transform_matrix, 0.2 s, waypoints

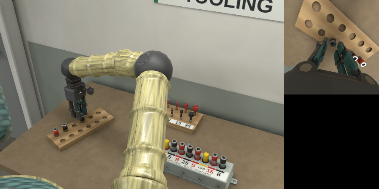R 892 -4 70, 0 0 -100, -86 52 0, 29. Base. Camera -268 -241 942, 83 -4 -56, -5 -100 -2
matrix: -0.518 -0.855 -0.003 0.892 -0.855 0.518 -0.005 -0.004 0.006 0.001 -1.000 0.070; gripper: 0.029
base: 0.000 0.000 0.000

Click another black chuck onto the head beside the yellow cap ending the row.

matrix: -0.518 -0.855 -0.003 0.892 -0.855 0.518 -0.004 -0.004 0.005 0.000 -1.000 0.054
